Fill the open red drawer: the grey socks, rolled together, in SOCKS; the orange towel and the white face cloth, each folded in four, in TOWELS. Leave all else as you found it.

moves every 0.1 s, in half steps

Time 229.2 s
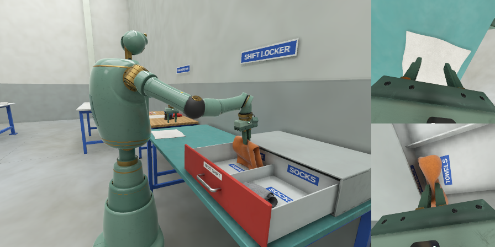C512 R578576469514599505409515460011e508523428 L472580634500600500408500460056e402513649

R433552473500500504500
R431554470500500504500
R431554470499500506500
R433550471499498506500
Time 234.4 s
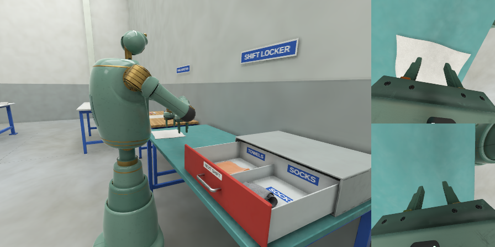C512 R494585565500600499407499463046e502538494 L469589630500600500407500463056e401516648

R465522581
R473516563
R486508535
R497504512
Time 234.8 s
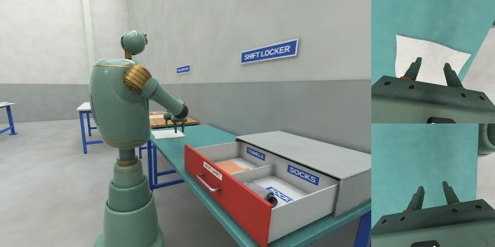C512 R488589579500600499407500463046e493537507 L469589630500600500407500463056e401516648

hold
hold
B500501500
B500505500
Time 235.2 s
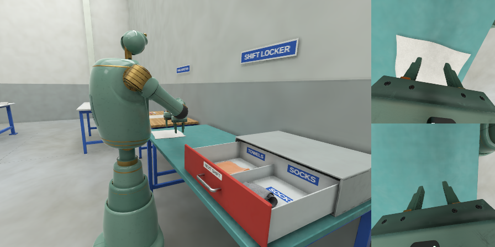C512 R488589579500600500407500463046e493538507 L469589630500600500407500463056e401516648

B501512499
B501521498
B502530498
B502536498
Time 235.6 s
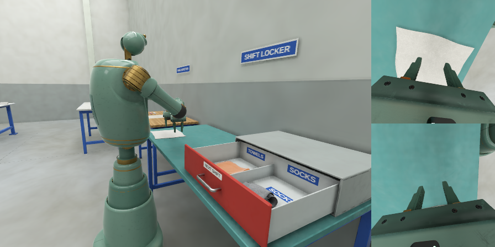C512 R486589587500600500407500464046e490538514 L466589637500600500407500464056e399516656

B503542497
B503546497
R500498500 B503549497
L498500502 B503549497
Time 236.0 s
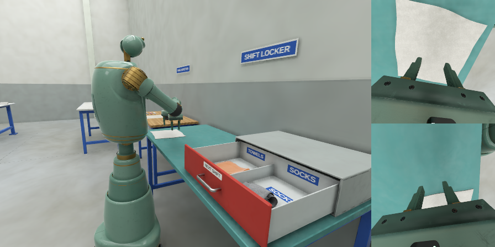C512 R479589604500600500406500465046e483538532 L460589655500600500407500464056e393516674

B503548497
B503545497
B503540497
B502534498
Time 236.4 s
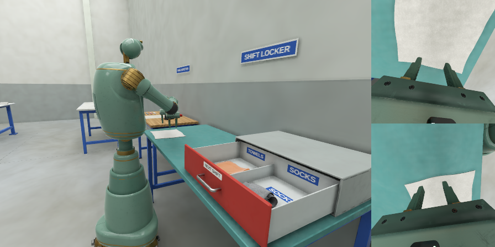C512 R473589622500600500406500465046e476537549 L454589673500600500406500465056e387516692

B501527498
B501518499
B501509500
hold
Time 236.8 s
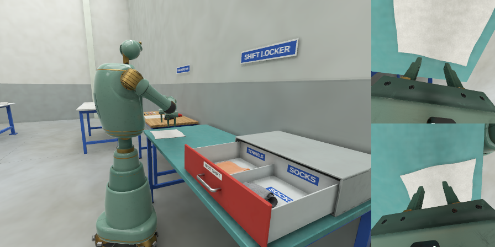C512 R470589630500600500406500466046e473537557 L452589680500600500406500466056e385516700

hold
hold
hold
hold
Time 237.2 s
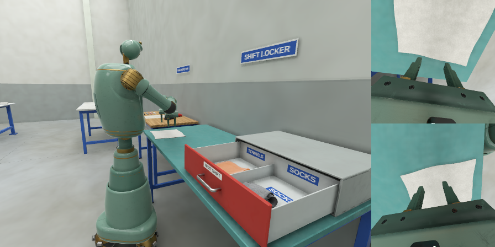C512 R470589629500600500406500466046e473537557 L452589680500600500406500466056e385516700

hold
R496522496500500500510 L498522498
R491548493 L496546496
R489566491500498500500 L494564495500498500500
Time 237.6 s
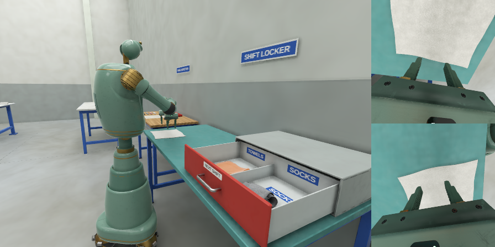C512 R469594629500600500406500466056e472540556 L451594680500600500406500465056e385518699

R489572491 L494570495
R491568491 L494566497
R493556493 L496556498
R496542496 L498542498
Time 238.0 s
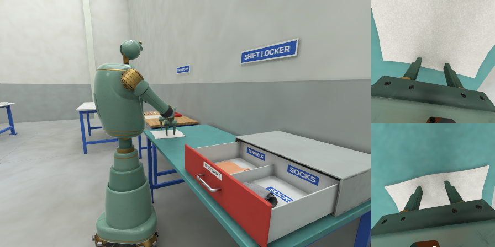C512 R467608627500600499406500465056e467545555 L450608679500600500406500465056e387525697

R498530500 L498530498
R500516500 L500514500
hold
R500508498500500500500
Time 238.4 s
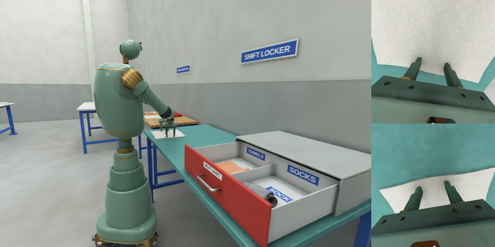C512 R467611627500600500406500465056e466545555 L450611679500600500406500465056e387527696

hold
R500508498500500500490 L498506500500500500490
R498506498500500500490 L496506500500500500490
R496506498500500500490 L494506497500500500490
